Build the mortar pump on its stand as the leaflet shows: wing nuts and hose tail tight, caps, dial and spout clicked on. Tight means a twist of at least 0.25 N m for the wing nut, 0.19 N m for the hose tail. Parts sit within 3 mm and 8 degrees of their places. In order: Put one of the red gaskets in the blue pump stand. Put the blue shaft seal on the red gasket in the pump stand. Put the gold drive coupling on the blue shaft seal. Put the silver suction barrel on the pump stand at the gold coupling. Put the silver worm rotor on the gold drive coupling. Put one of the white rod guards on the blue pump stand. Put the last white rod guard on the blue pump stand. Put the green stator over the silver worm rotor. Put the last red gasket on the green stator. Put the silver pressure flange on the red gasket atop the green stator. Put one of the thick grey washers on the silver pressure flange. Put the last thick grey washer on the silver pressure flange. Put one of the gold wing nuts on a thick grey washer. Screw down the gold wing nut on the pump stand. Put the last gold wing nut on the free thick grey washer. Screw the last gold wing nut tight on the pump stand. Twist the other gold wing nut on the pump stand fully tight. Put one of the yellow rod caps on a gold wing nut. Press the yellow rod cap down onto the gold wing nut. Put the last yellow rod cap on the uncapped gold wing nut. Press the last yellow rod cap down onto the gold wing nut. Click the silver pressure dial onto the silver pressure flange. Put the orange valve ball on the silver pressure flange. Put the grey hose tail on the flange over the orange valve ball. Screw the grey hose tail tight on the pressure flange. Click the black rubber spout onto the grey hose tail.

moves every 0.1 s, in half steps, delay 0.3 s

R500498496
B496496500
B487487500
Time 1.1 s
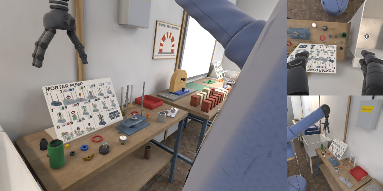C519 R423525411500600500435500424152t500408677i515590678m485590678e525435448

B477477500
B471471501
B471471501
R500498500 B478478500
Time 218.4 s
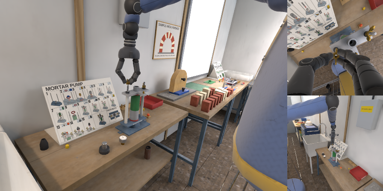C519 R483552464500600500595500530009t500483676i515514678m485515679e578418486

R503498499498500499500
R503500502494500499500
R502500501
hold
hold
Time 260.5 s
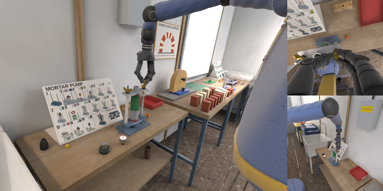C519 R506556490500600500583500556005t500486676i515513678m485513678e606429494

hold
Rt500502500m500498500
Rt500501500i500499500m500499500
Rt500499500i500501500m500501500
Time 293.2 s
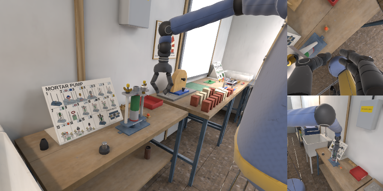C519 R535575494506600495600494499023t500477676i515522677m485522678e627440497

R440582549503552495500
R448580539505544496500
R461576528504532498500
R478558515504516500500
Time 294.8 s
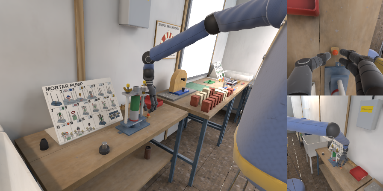C519 R519616515509599492576488436025t500475677i515523678m485523678e598467497

R500512496
hold
hold
R501496498
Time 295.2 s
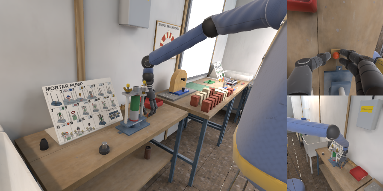C519 R519622515509599492576488436025t500475677i515523678m485523678e596471497

hold
Rt500504500i500496500m500496500
Rt500505500i500495500m500495500
Rt500505500i500495500m500495500
Rt500505500i500495500m500495500
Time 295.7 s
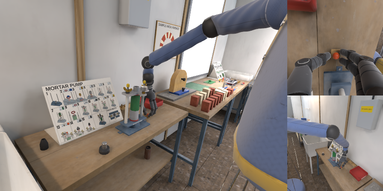C519 R519623515509599492576488436025t500476677i515523678m485523678e595471497

Rt500505500i500495500m500495500
Rt500501500i500495500m500494500
Rt500502499i500498499m500498499
Rt500505498i500497498m500496498
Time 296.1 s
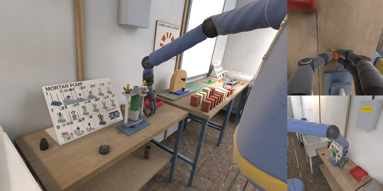C519 R519623515509599492576488436013t500482677i515517678m485517678e596471497

Rt500507497i500497498
Rm500496498
Rt500506498i500496499m500495498
R500492496
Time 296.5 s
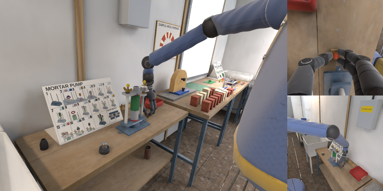C519 R519623515509599492576488436011t500482677i515515678m485516678e596471497

R499474497
R501450498
R501418498
R501392498
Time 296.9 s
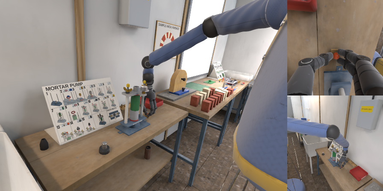C519 R519623515509599492576488436011t500483676i515515678m485516678e596471497

R499374497e521434503
R500370496
R498366496
R499366497
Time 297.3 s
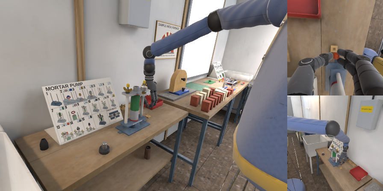C519 R519607515509599493576489436011t500483676i515515678m485516678e601463498

R499366497e510440494
R495364493499498497500e507438492
R486372476499488497500e494438490
R472382456498478499500e477434487
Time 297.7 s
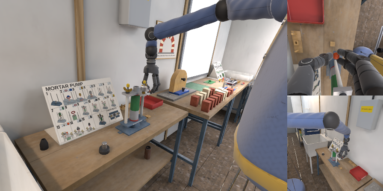C519 R519575514508599493576489436011t500483676i515515678m485516678e609448498

R454410428499462497500e449424480
R438442407501450498500e430436478
R430476393501444498500e417462480
R429500391498442499500e413482483
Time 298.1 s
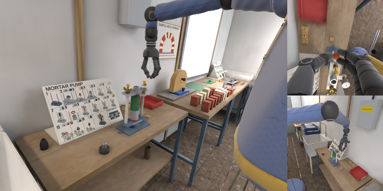C519 R515550508509599494583489445011t500483676i515515678m485516678e610433496

R436518399498446499500e413496483
R445526411498452499500e421508485
R467534445498472499500e447518493
R490538478e477524501
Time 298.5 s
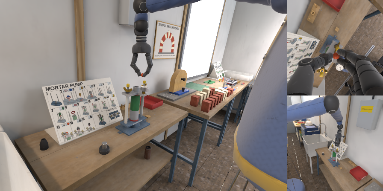C519 R500547486512599499598488484011t500483676i515515678m485516678e594422491

R502532497499498502500
R503516499
R501504498
hold
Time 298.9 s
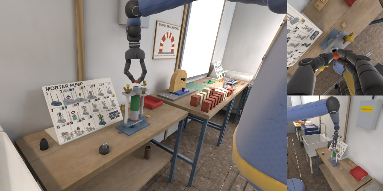C519 R494555477513599500599487501011t500483676i515515678m485516678e582424489

hold
hold
hold
R500498496
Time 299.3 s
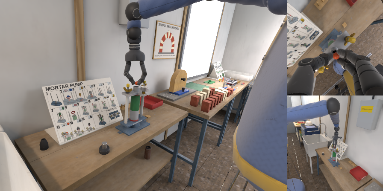C519 R494556477512599500599488502011t500483676i515515678m485516678e582426489

hold
R498502495
R499504497
R499506497
R500508496
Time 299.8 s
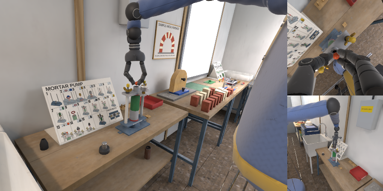C519 R494557477512599500599488502011t500483676i515515678m485516678e582426489

R500508496
R501506498
R501502498
R500496496
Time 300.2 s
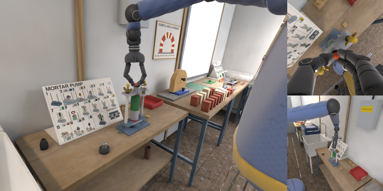C519 R494559477512599500599488502011t500483676i515515678m485516678e581427489

hold
R501498498
hold
hold
hold
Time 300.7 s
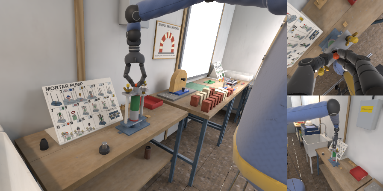C519 R494559477512599500599488502010t500483676i515515678m485516678e581428490

Rt500504499i500497499m500496499
Rt500501500i500499500m500499500
Rt500499500i500501500m500501500
Rt500498500i500502500m500502500
Rt500497500i500504500m500503500
Rt500496500i500504500m500504500
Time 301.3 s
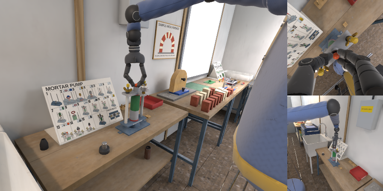C519 R494559477512599500599488502011t500482677i515515678m485516678e581428490

hold
hold
Ri500501500
hold
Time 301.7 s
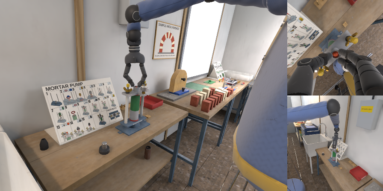C519 R494559477512599500599488502018t500479677i515519678m485520678e581428490

hold
R500476496t500497500i500504500m500503500
R498454495
R493432484500498500500
R487424467499496502500
R472454436498490503500e476478486
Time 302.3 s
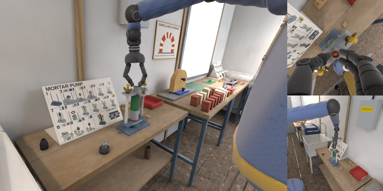C519 R494558477512599500599488502023t500477677i515521678m485522679e582427490

R458500407498484503500e449498485
R451530396498482503500e433520485
R453544397498482503500e434528486
R454550398499482506500e434534486
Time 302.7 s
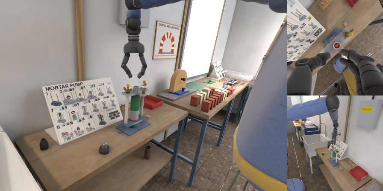C519 R491545470510599500599490506027t500475677i515524678m485524679e581420487

R455548396498482508500e434536483
R455548396498482508500e431536479
R456550399499482506500e429540476
R456558404499484506500e426544472
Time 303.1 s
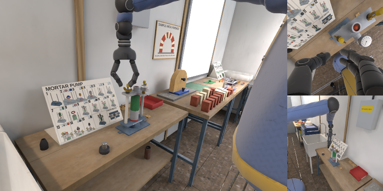C519 R480554449508600501598492519027t500475677i515524678m485524679e566424483

R459570410497486505500
R466582426499488506500
R475596440499490506500
R483606458500492504500
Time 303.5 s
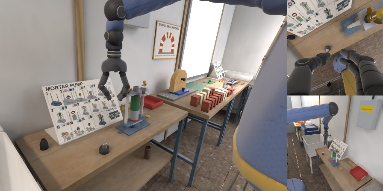C519 R471564430504600501595496531027t500475677i515524678m485524679e549432477

R491610474e467580488
R498604487499498502500e476576489
R500592496e489566496
R503570499
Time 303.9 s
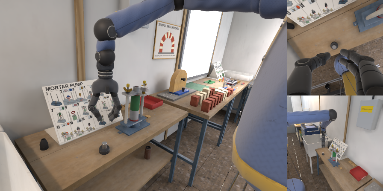C519 R463587414501600500592499540027t500475677i515524678m485524679e536447472

R500542500
R503518499
hold
R501498498
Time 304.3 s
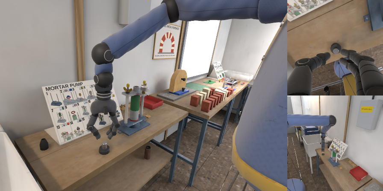C519 R463607413501600499591499541027t500475677i515524678m485524679e531461470

hold
hold
hold
R501510498502500501500
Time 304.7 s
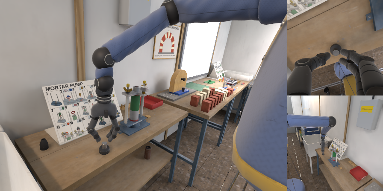C519 R463610413500600500591500541027t500475677i515524678m485524679e531463470

R500524500
R501530498
R498528499
R499520497
R502512497
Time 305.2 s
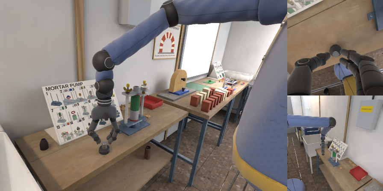C519 R463614413500600500591500541027t500475677i515524678m485524679e531465469

hold
hold
hold
Rt500505500i500494500m500494500
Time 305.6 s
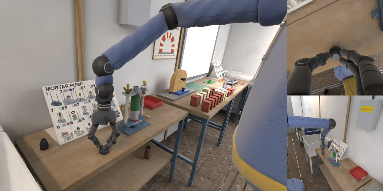C519 R463618413500600500591500541027t500475677i515524678m485524679e530468469

hold
Rt500505500i500494500m500494500
Rt500505500i500494500m500494500
Rt500501500i500494500m500494500
Ri500494499m500499499
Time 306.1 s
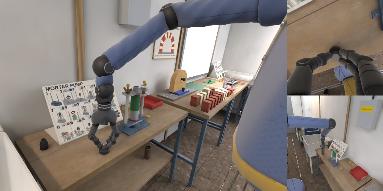C519 R463618413500600500591500541020t500478677i515520678m485520679e530468469

Rt500505498i500497498m500495498
Rt500513495i500493497m500491496
R499498497t500515494i500492496m500489496
hold
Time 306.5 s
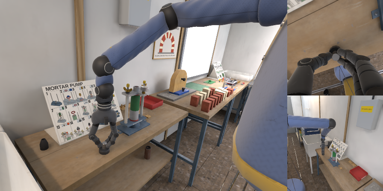C519 R463618413500600500591500541015t500479677i515515679m485517679e531468469

Rt500513495
R501486498i500491497
R501466498
R499438497
R499410497t500513495m500489496
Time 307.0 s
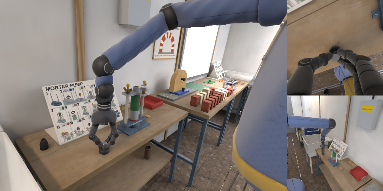C519 R463618413500600500591500541012t500482676i515515678m485516678e530468469

R501388498e514426508
R502376497t500515494i500489496m500487495e517414507
R501372498t500517493i500488495m500486495e523416508
R500372500i500487495e523414504
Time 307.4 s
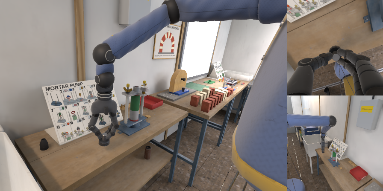C519 R463606413499600500591500540012t500482676i515515678m485516678e533461471

R503372506499496497500t500517493m500485494
R511376518499492497500
R520386537500486500500
R530398561500478500500
